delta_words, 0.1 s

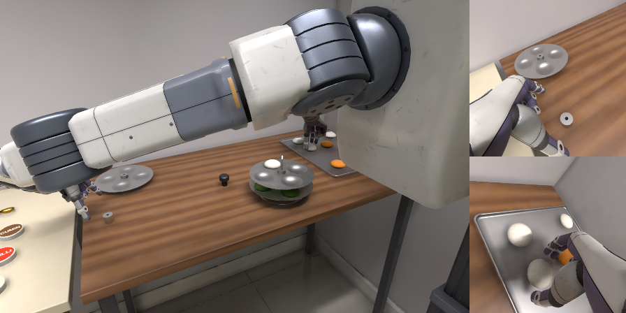R 299 447 1090, 0 100 0, 57 0 82, 66, tips 15 6 125, 24 87 125, 6 87 126, -10 40 66, -21 39 60. L -396 423 646, 44 89 8, 17 0 -99, 71, tips 15 12 123, 15 -105 124, 6 -43 75, -10 -41 66, -21 -39 59. Base. Camera 484, -1 42 91, 100 3 0

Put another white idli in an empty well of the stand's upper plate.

R down 12 tipaway 0 open 1t500499500i500501500m500500500l500500500 L right 0t501500500i500500500m500500500r500500499l500500500 B500500500
